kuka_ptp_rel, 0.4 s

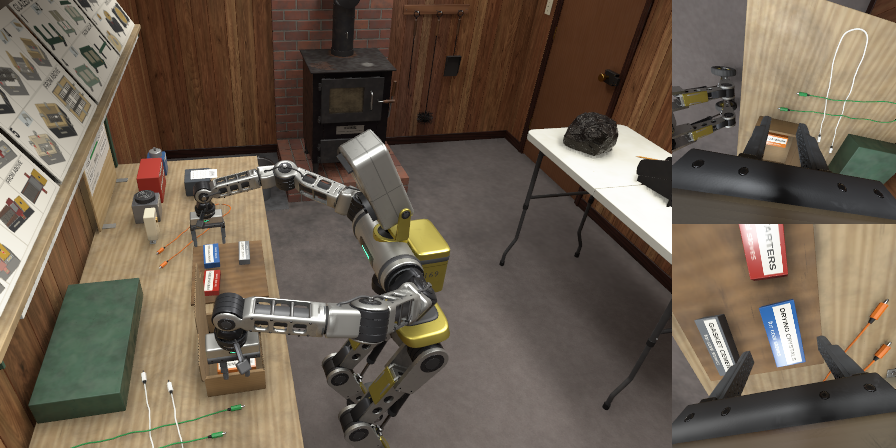R joints 103 45 -119 51 -70 81 -87, 554 -431 88, 0 1 -100, 100 -3 0, 89. L joints 128 39 -125 59 -56 96 -80, 529 327 272, 0 -9 -100, 100 -6 0, 36. Torso joints 359. Base. Camera 541 1101 1214, -24 -78 -57, -96 27 3

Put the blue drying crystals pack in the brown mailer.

R: PTP_REL {A1 -1.13, A2 -0.03, A3 0.08, A4 -0.17, A5 -0.04, A6 -1.00, A7 -0.11}
L: PTP_REL {A1 -0.02, A2 -0.08, A3 0.01, A4 -0.06, A5 0.01, A6 0.02, A7 0.01}
